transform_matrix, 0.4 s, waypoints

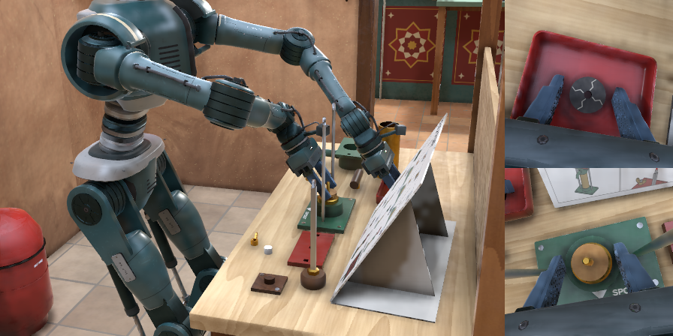R 491 -6 70, 57 0 -82, -1 -100 0, 58. L 651 148 20, 58 -1 -81, -2 -100 0, 58. Base. Camera 743 -1390 681, -28 89 -37, 96 29 -3
right matrix: 0.819 -0.013 0.574 0.491 -0.012 -1.000 -0.005 -0.006 0.574 -0.003 -0.819 0.070; gripper: 0.058
left matrix: 0.813 -0.023 0.582 0.651 -0.021 -1.000 -0.011 0.148 0.582 -0.003 -0.813 0.020; gripper: 0.058
base: 0.000 0.000 0.000

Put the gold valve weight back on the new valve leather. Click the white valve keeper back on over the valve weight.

right matrix: 0.820 -0.005 0.573 0.491 -0.006 -1.000 0.000 -0.006 0.573 -0.003 -0.820 0.085
